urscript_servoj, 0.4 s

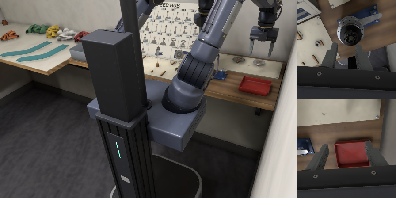R joints -5 27 -28 89 -7 60 -16, 474 -368 980, 0 0 -100, 0 -100 0, 72. L joints 104 -59 121 77 31 77 -6, 420 -110 1039, 1 0 -100, -44 -90 0, 34. Torso joints 519. Base. Camera -661 -476 1501, 67 46 -58, 51 -86 -9
servoj([-0.0905, 0.4667, -0.4894, 1.5533, -0.1309, 1.0529, -0.2823]) # right
rq_move(88) # right
servoj([1.8112, -1.0365, 2.1088, 1.3392, 0.5414, 1.3502, -0.1079]) # left
rq_move(175) # left
set_torso([0.519])
set_base([0.000, 0.000, 0.0000])

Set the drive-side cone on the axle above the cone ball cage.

servoj([1.7407, -0.9634, 1.9938, 1.4969, 0.5396, 1.3339, 0.0427]) # left
